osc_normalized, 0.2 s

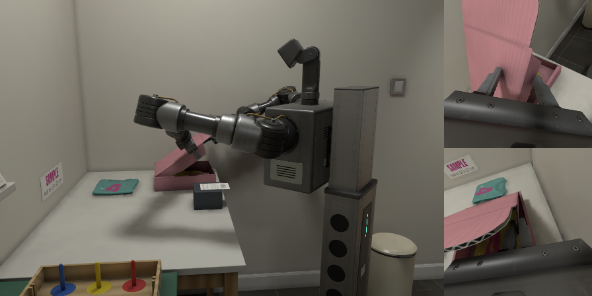R 709 -159 157, 61 61 -50, 68 -73 -5, 6. L 584 11 175, 21 -76 -61, -78 25 -58, 63. Base. Camera -487 1250 534, 58 -79 -21, -80 -59 0

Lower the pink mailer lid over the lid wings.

[-0.015, -0.014, -0.046, 0.033, -0.034, 0.000, 0.86, -0.012, -0.014, -0.041, 0.033, -0.037, 0.000, -0.14, 0.000, 0.000, 0.000]
